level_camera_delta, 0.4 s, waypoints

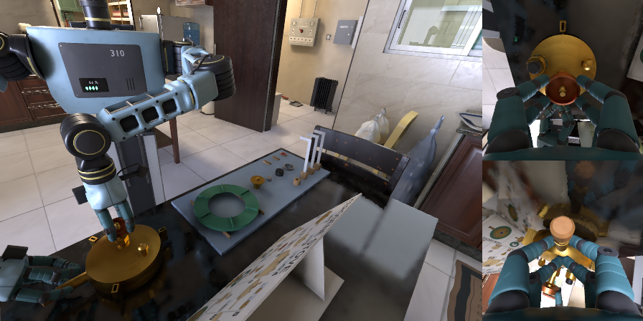R -350 484 282, 69 63 36, -66 34 67, 14, tips 18 -16 130, 19 14 130, -19 5 131, -19 -5 131. L -262 393 355, 1 100 1, 68 0 -73, 38, tips 18 27 131, 19 -27 131, -19 -27 130, -19 28 130. Base. Camera 1302, 3 51 86, 100 -5 0

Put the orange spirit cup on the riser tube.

R500500500500500500486t501512495i501479490m500479488r500521488 L500500500500500500502t500502500i500499500m500498500r500502500 B500500500
